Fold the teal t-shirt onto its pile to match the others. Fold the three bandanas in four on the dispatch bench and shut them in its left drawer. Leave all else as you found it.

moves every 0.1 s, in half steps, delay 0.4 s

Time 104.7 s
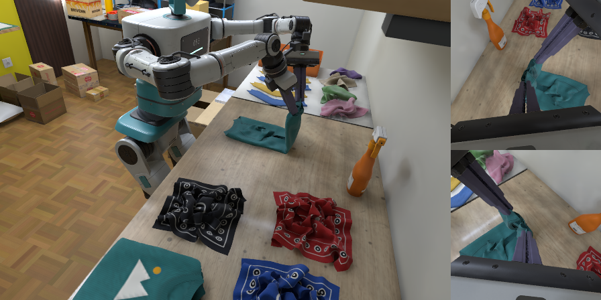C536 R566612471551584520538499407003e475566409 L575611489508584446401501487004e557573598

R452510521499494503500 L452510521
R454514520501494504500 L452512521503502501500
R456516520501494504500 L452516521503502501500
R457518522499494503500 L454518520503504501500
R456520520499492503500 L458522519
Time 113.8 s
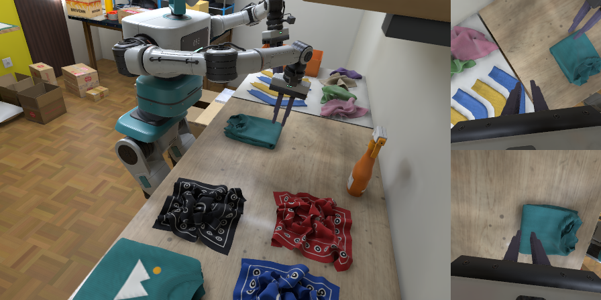C536 R560634485493600504407492536024e503567440 L566610552522595479432500427024e538571635

R499548504501500502500
R499552504
R499550503
R500540500
R500522500
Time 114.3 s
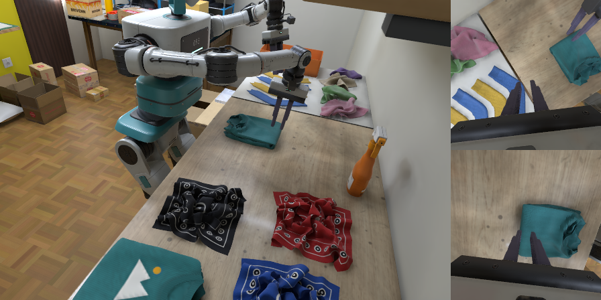C536 R560639486493600504407492536024e503568440 L565610552522595480432500427024e538571635

hold
R500500500
hold
hold
hold
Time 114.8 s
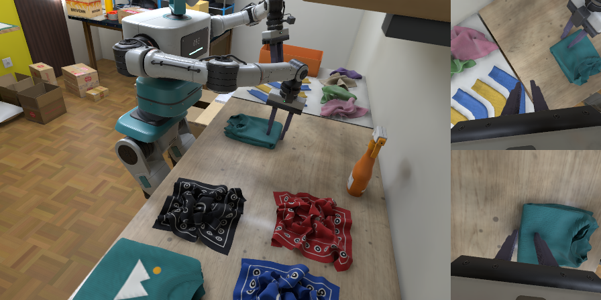C536 R560648486493600504407492536044e504574441 L565610552522595480432500427024e538571635

hold
R500504500
R500508500
R500508500
R500508500
R500510500
R500510500
R500510500
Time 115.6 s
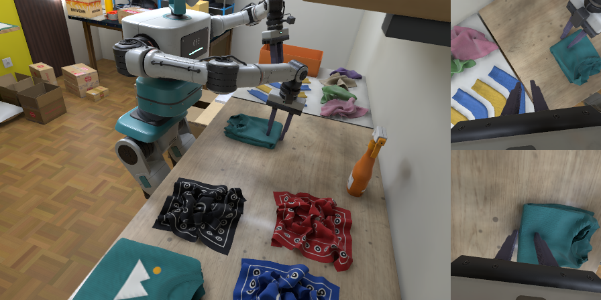C536 R560649486493600504407492536044e504575441 L565610552522595480432500427024e538571635

hold
hold
R500510500
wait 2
R500510500499498498460
R500510500499498498460
R500510500500500500460
R502510499499502498490
R501510497497500499492
